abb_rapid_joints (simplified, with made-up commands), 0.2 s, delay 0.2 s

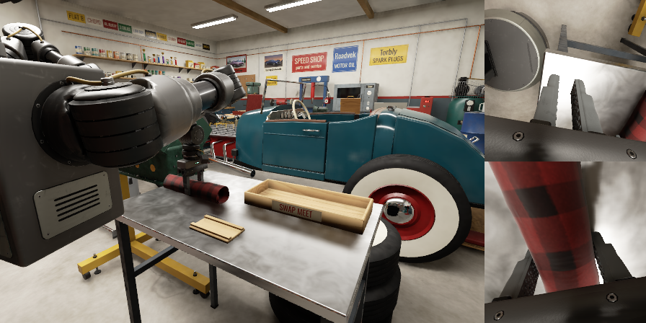R joints 101 2 -115 79 -68 16 92, 565 -54 24, 0 0 -100, -97 25 0, 56. L joints 129 25 -121 132 -57 18 87, 403 186 142, 0 0 -100, 97 -26 0, 16. Torso joints 637. Base. Camera -202 -553 357, 90 35 -25, 36 -93 -1
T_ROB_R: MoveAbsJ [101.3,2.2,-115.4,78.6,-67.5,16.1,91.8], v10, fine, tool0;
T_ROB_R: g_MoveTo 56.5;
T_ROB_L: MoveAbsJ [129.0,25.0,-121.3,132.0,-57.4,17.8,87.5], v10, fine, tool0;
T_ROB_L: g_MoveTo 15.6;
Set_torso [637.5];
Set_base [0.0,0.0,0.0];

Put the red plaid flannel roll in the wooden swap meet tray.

T_ROB_R: MoveAbsJ [105.0,2.8,-113.1,80.0,-70.4,18.8,92.1], v200, fine, tool0;
T_ROB_R: g_MoveTo 46.5;
T_ROB_L: MoveAbsJ [129.1,25.1,-121.3,132.2,-57.4,17.7,87.7], v10, fine, tool0;
Set_base [0.1,0.0,0.0];
